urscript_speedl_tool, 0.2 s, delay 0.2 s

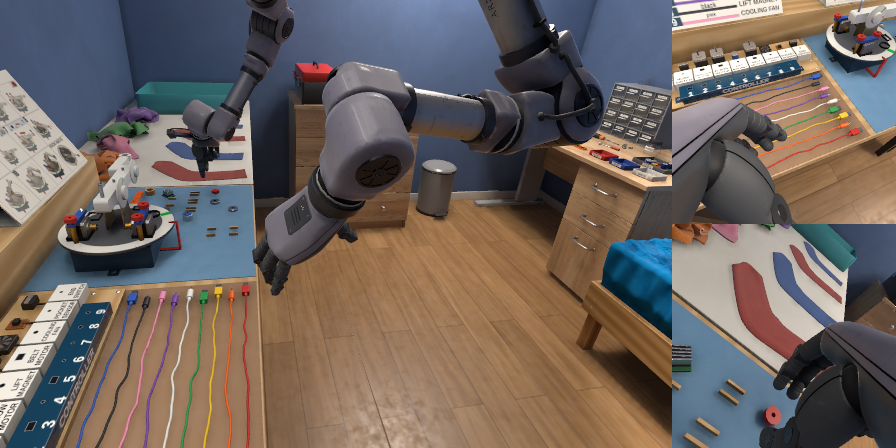R -393 470 1223, -1 100 3, -24 -3 97, 36, tips 15 22 124, 23 73 126, 5 72 125, -11 40 66, -27 38 59. L -21 300 498, 22 81 55, 94 -32 9, 96, tips 15 12 123, 26 -105 124, 5 -106 125, -16 -106 122, -40 -102 103. Base. Camera 568, 2 46 89, 100 -5 0

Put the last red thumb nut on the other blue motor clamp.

speedl(in_tool([-0.044, 0.047, 0.067, 0.03, 0.00, 0.07]), a=5) # right
rq_move(161) # right
set_thumb([0.000, 0.000, 0.000]) # right
set_index([0.000, 0.000, 0.000]) # right
set_middle([0.000, 0.000, 0.000]) # right
set_ring([0.000, 0.000, 0.000]) # right
set_little([0.000, 0.000, 0.000]) # right
speedl(in_tool([0.000, 0.000, 0.000, 0.00, 0.00, 0.00]), a=5) # left
rq_move(0) # left
set_thumb([0.000, 0.000, 0.000]) # left
set_index([0.000, 0.000, 0.000]) # left
set_middle([0.000, 0.000, 0.000]) # left
set_ring([0.000, 0.000, 0.000]) # left
set_little([0.000, 0.000, 0.000]) # left
set_base([0.000, 0.000, 0.00])
